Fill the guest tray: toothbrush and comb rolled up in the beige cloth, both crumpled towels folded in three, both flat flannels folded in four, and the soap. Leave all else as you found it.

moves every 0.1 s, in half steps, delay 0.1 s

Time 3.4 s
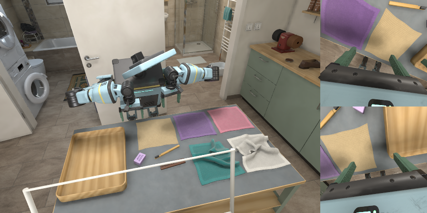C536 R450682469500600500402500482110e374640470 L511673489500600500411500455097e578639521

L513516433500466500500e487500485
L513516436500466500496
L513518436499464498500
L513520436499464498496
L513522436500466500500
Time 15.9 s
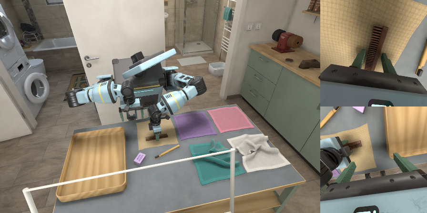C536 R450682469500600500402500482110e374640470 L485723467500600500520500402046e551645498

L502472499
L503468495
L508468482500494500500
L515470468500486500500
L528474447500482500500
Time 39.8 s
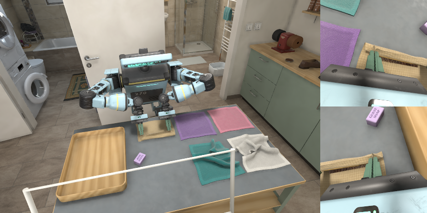C536 R460716469512573433402500482002e381655487 L507716476513573433402500481001e573654523

R498518510490500498500 L500518510490500498500
R499512506494500499500 L499510506492500498500
R500506502496500499500
hold
L500500500
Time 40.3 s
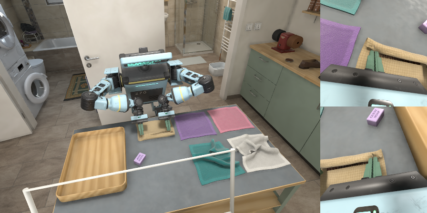C536 R460719470514568428402500481002e383658487 L506720478514568428402500481001e571657522

hold
hold
hold
hold
hold
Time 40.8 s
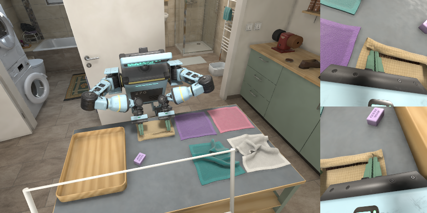C536 R460719470514568428402500481002e383658487 L506720478514568428402500481001e571657522

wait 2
R498502502 L500500502
R497504504 L501502506
R499504506 L498502508
R498504508 L499502506
R498504508 L499502506
L501502506
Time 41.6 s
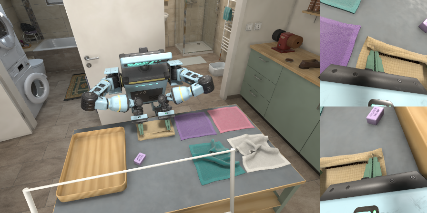C536 R460720471514568428402500481002e383658486 L506720479514568428402500481001e571657521

R498502502 L501502504
R498502502
hold
hold
R498502500502500500510 L502500500500500500510
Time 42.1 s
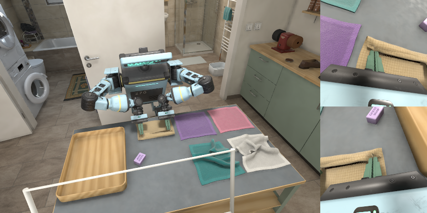C536 R460720472514568428402500481002e384658486 L506720480514568428402500481001e571658521

R496502501502500500512 L502500502500500500512
L504500503
R498500502500500500506 L502500502500500500507
R498498502 L504500503
R496498501
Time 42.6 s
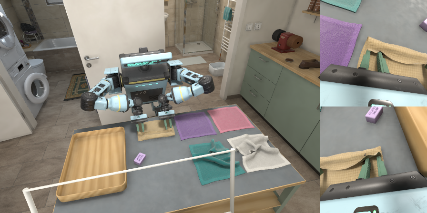C536 R459720473514568428402500481020e383659487 L506720480514568428402500481020e572658522

L502500502
R500500500
hold
hold
R498496502502500500503 L502496502502500500500
R495492505504500501506 L503492507504500501505
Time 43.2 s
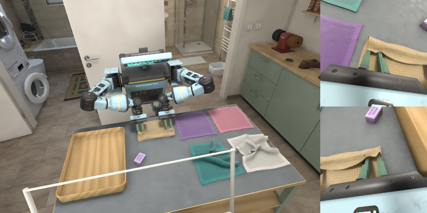C536 R458720473514568428402500481020e382658487 L507720481514568428402500481020e572658522

R494488511508500502500 L502486513508500502500
R493484513510500502503 L503484517510500502503
R493480517516500503500 L504480521516500503500
R494480521522500504500 L503480525522500504500
R493478525526502505500 L503478529526498505500e513470517
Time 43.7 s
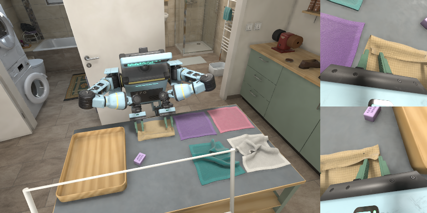C536 R457717476513575435402500481029e379655488 L508717485512574434402500481028e575655524

R493476527529502508503 L502478533531498506504
R494476531533500506500 L500478535533500506500
R496478534533500506500 L500478535533500506500
R493482535533500506500 L499482536533500506500
R493488537533500506500 L499488538533500506500
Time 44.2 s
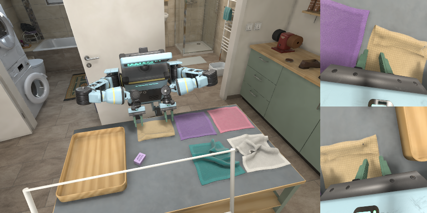C536 R455710484508590458402500482032e377649490 L508710494508590458402500481032e578648529

R492496539533500506500 L496496540533500506500
R492502543533500506503 L494502542533500506500
R492508543531500506500e500504498 L494506540531500506500e498506500
R492510541529500506500 L495510538528500503500e500504498
R494510533524500505500 L496510530522500504500
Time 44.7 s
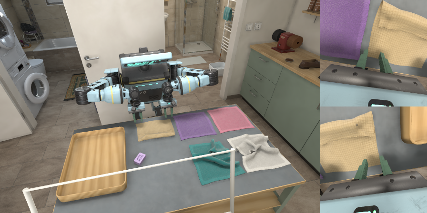C536 R453709495503599487402500481035e376650490 L507710505502599487402500481032e580649530

R495508526516500503500 L498508522516500503500
R497506514 L498504510508500502500
R499502504502500500500 L499502504
hold
hold
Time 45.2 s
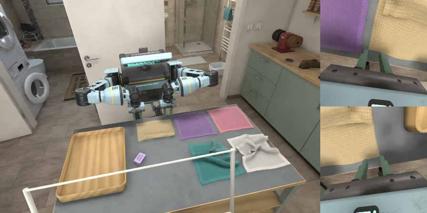C536 R452711501500600500402500481035e376652490 L506711509500600500402500481032e580651530

R499508504 L498508502
R496516509 L495516505
R493524513 L492524509
R493528513 L492528509
R496530511 L495530507
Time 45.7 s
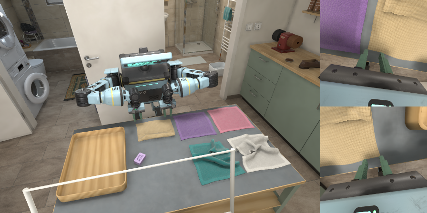C536 R451713502500600500402500481035e375653490 L505714510500600500402500481032e580652529

R499530506 L497530504
R502526502 L500526502
R500522500 L500522500
R500516500 L500514500
R500510500 L500508500
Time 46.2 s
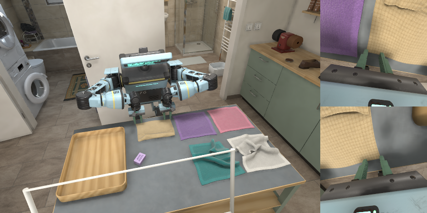C536 R451722504500600500402500481035e376658489 L504722512500600500402500481032e579656527

L500504500
L500502500
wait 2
R500502500 L500502500
R500504500 L500504500
R500506500 L500504500
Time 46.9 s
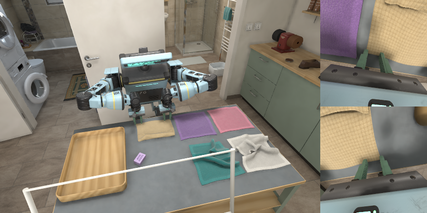C536 R451723504500600500402500481035e376659489 L504723511500600499402500481032e579657527

R500506500 L500506500
R500504500 L500506500
R500504500500500500497 L500506500502500500500
R500506500500500500495 L500508500502500500497
R502506500 L498506500
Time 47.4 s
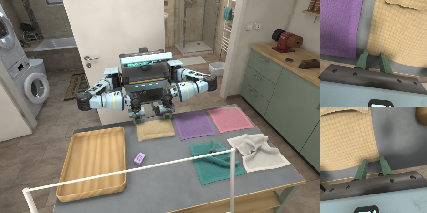C536 R451724504500600500402500481032e376659488 L504724511500600500402500481032e579658527

R504506501502500500496 L496506499500500500495
R506506501 L494506499
R506506501500500500495 L494506499500500500496
R506504501 L494506499
R504504501502500500496 L496506499502500500495
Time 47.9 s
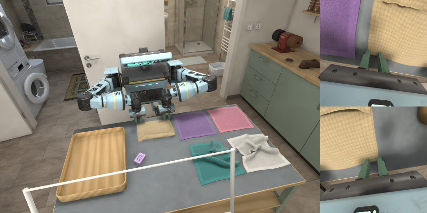C536 R452724504500600500402500481021e377659488 L503724511500600499402500481022e578658526

R506504501 L494504499
R506506501500500500495 L494506499500500500496
R506506501 L494506499
R506504501500500500494 L494506499502500500493
R508504502502500500494 L492504498502500500493
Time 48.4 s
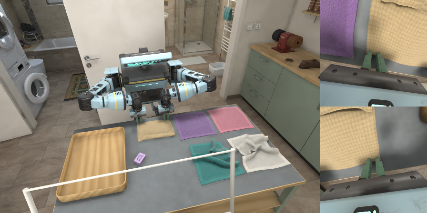C536 R453724504500600500402500481013e379659488 L502724511500600499402500481013e577658526

R506506501502500500495 L494506499500500500495
hold
R502506500
L498504498
hold
hold
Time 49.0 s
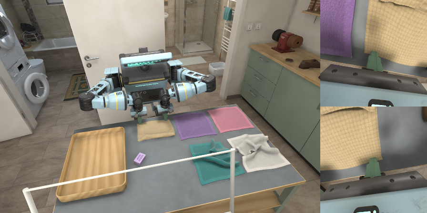C536 R454724505500600500402500482000e380659487 L501724511501600500402500481000e576658525

hold
R502500500498500500500 L498500500
R502496500 L498496500
R500490498496500497500 L500490498498502502500
R498486498494500497515 L500486498494502501515
R499488496484500497500 L503488496484500499500
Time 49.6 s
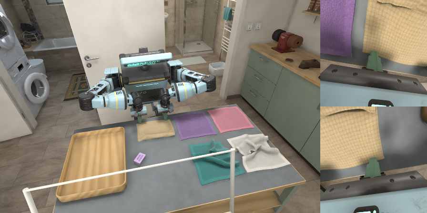C536 R454723504501600498402500482000e380659487 L501722511500600498402500482000e576657525

R500492492474500495529 L505492493474500495531
R498494487471500494500 L508496491471500494500
R496494487472500495509 L508496491472500495509
R498498489478500496500 L507498493476500495500
R498500491484500497500 L505498495482500497500
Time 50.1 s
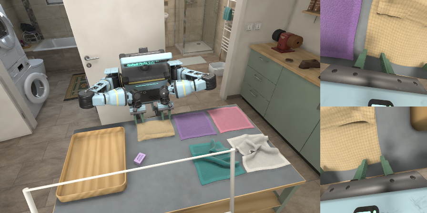C536 R454721502505597475402500482038e380655488 L503721509504597475402499482038e576654526

R499500496490500498500
hold
R500500500 L502500500
hold
L500500500
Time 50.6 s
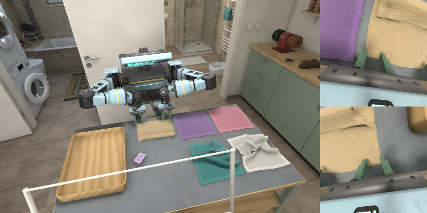C536 R453721501506595469402500482038e380655488 L503720508505595470402499482038e576654526

hold
R500502500 L500502500
R500504500 L500504498
R500506500 L500506498
R500506500 L500508498498500500500e496494499
R500506500e498498500 L500508498e498498498
R498506500e500496500 L502506498500500498500
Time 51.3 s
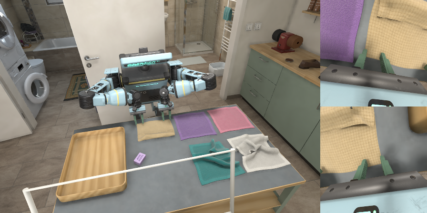C536 R453722501506595469402500482038e381656488 L503722508505595470402499482038e576654526

R500504498e500498500
R500506500e504500501 L500506500
Re500496500
hold
hold
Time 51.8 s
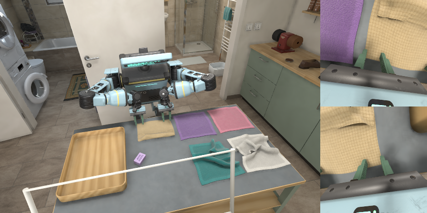C536 R453723501506595470402500482038e381655488 L503723508506595470402500482038e576655525

hold
hold
R500502500 L500502500
R500504500 L500506500
R500506500 L500508500
R500508500 L500506500
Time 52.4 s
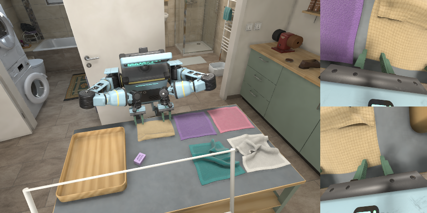C536 R453723501506595469402500482038e381655488 L503723507506595470402500482038e576655525

R500508500 L500508500
R500508500502498500496 L500508500500500500496
R502508500 L498506500
R504506501502500500493 L498506500502500500496
R504506501 L496506499
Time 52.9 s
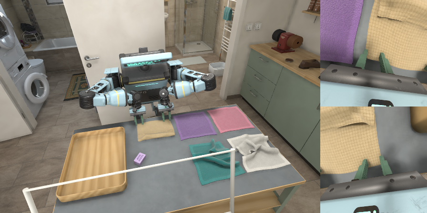C536 R453723501506595470402500481035e381656488 L503723507506595469402500482034e576655525

R504506501500500500496 L496506499500500500495
R506506501
R504506501500500500496 L496508499500500500496
R506506501 L494506499
R504506501502500500495 L494506499502500500495
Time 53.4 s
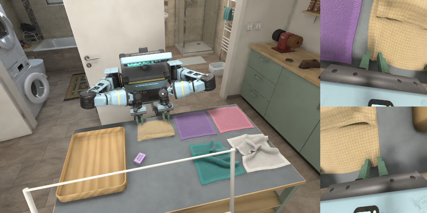C536 R454723501506595469402500481022e382656487 L502723507506595469402500482021e575655524

R504506501 L494506499
R504506501500500500496 L496506499502500500496
R506506501 L496508499
R506506501502500500493 L496506499500500500494
R506506501502500500494 L492506498500500500494
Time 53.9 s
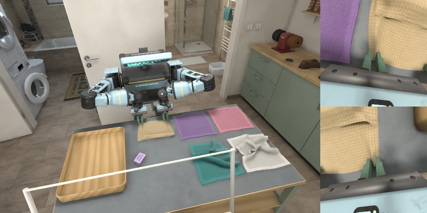C536 R455723501505595469402500482013e384656487 L501723507506595469402500482012e574655524

R504506501500500500495 L492506498500500500495
R504506499
hold
hold
R502504500 L498508500
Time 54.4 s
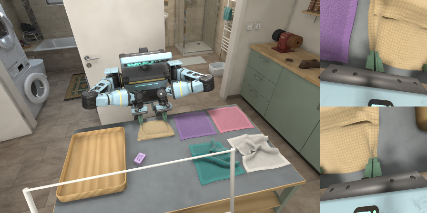C536 R456723501505595469402500482002e385656487 L500723507506595469402500482002e572655523

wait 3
R502500498 L498504500
R502494498502498498500 L500500498504500503500
R501484496 L501492496
R499476494502500500500 L501482496504500501500
R501470492504500501500 L501472494504500501500
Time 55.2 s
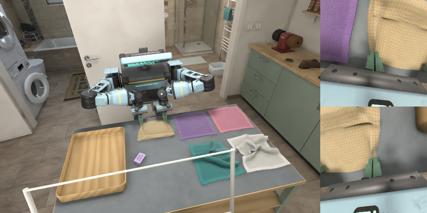C536 R457721501506595471402501481002e384655487 L500722506505595471402500482002e573655523

R502464490506500501500 L502466488504498501500
R503458484506500501500 L503462484506500501500
R504456478508500501500 L504458480508500501500
R505458472508500502500 L505456474508500502500
R506458469508500502500 L506456471508500502500
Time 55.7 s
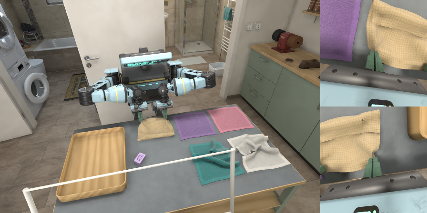C536 R458710497505597477402501481002e381650488 L501712503504597476402499482002e575651525

R506462467510500502500 L506460469510500502500
R507462465512500502500 L507464465512500502500e499484504
R508466461512500502500 L508468461512500502500
R508470457511500504500e512488500 L508470457512500502500
R509478453513500505500e513492498 L509478455514500503500
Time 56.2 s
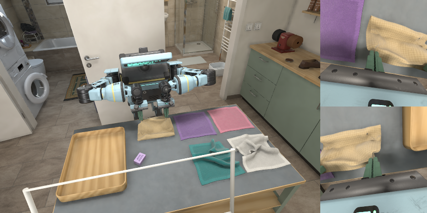C536 R459700487503599487402501481002e380647489 L503701493502599487402499482002e575647526

R509484453514500503500 L509484455514500501500
R507488451514502503500 L509488453514500503500
R510490449514500503500 L507490451514500503500
R510494449514500503500 L509492451514500503500
R509498451512500502500 L509498453514500503500
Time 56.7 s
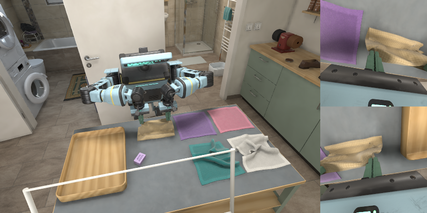C536 R462696474501600501402501481002e386648488 L505697480499600501402499482002e570648523

R509504453512500502500 L509506453512498502500
R509510455511500504500 L509512455512500500500
R509516455511500504500 L508516457512500500500
R508520457512500502500 L508520459512500502500e465512479
R508522461510500502500 L507520463510500502500e468508484
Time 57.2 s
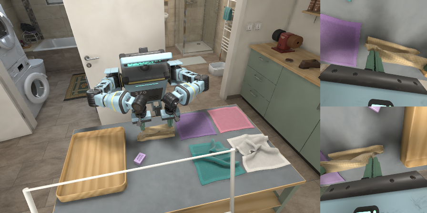C536 R464698461498599513402500481002e395651486 L507699468497599513402500481002e562652517

R507522465508500502500 L506522467508500502500
R506524469506500501500 L506524469506500501500
R506526471506500501500 L506526471506500501500
R505526474506500503500 L505526474506500501500
R504526478506500503500 L504528480506500501500
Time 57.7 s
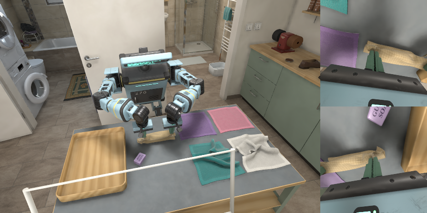C536 R466705452497598521402501481002e404656485 L509706459495598521402499482002e554656513

R503520484504500501500 L503522486504500501500
R502516490 L502516492504500501500
R501508496502500500500 L501506496
hold
hold
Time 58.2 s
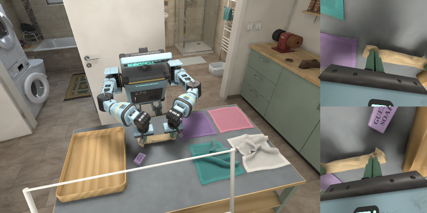C536 R467709449496597524402501481002e410659485 L510710457495597525402499481002e549660511

hold
R498504498 L500504498
R499510496502500500500 L501508496502500500500
R501516494504502501500 L501514494504500499500
R502520492504502501500 L502518492504500499500
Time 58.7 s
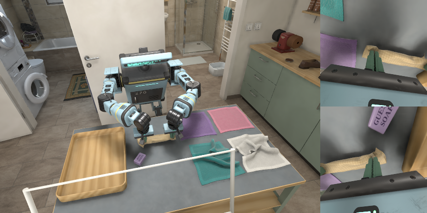C536 R467710448496597525402501481002e410660485 L510711456495597525402499481002e548660511

R500522492506500503500 L502522492506500501500
R499522494506500503500 L502520492506500501500
R501520494506500501500 L503520493506500499500
R499520494504500501500 L501518494504500499500
R499520494504500501500 L501518496504500501500
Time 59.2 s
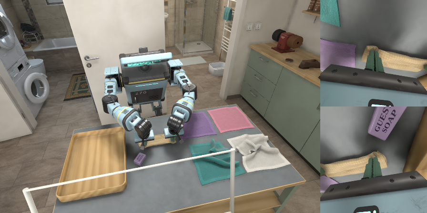C536 R467716446495595530402500482002e416664485 L510717454495595531402500481002e542664509

R501518494504500501500 L501516496504500501500
R501518496504500501500 L501516496504500501500
R500516498504500501500 L501512496504500501500
R500510498504500501500 L500508498
R500506498 L500506498502502500500
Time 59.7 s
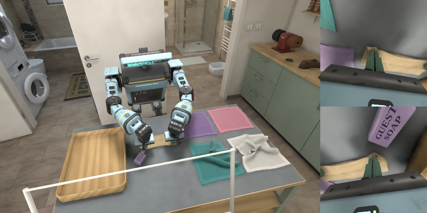C536 R467721445494594534402500482002e421667486 L510720453494594534402500481002e537667508

hold
hold
R500502500 L500502500
hold
R500502500500500500510 L500502500500498500510
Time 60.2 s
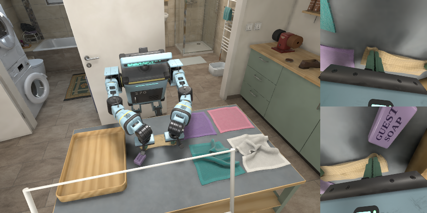C536 R467721445494594534402500482002e422668486 L510721453494593535402500482002e535668508

R498502498502500500507 L502502498500498500507
R496500497502500500507 L505502497500500500506
R497498495 L505500497
R497498495500500500516 L505498497500500500508
R497500495 L507498497
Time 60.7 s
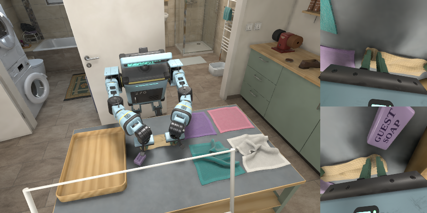C536 R466721444494593535402500482023e423668486 L511721452494593535402500482023e535668508

R497500495 L507498497
R496500497 L505500497
hold
hold
hold
